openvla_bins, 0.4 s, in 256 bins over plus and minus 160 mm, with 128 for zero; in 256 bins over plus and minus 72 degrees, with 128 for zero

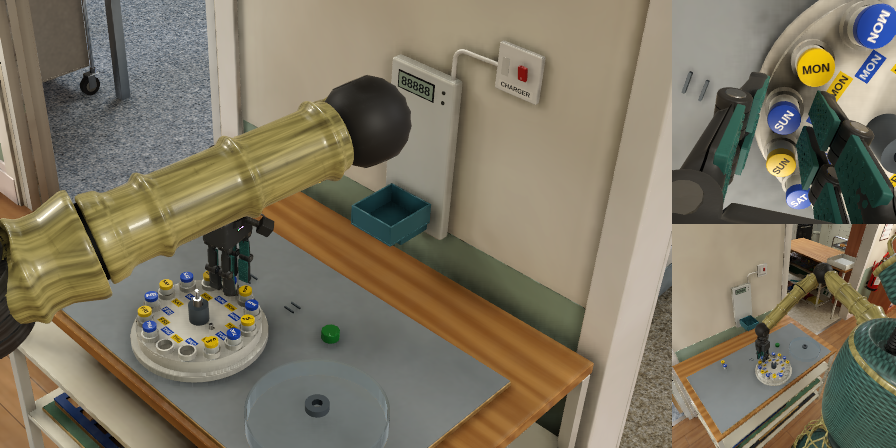R -192 94 1858, -2 82 58, -53 48 -70, 34. Base. Camera 1243, 2 -81 -58

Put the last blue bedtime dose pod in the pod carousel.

127 109 124 128 126 127 78 128 128 128
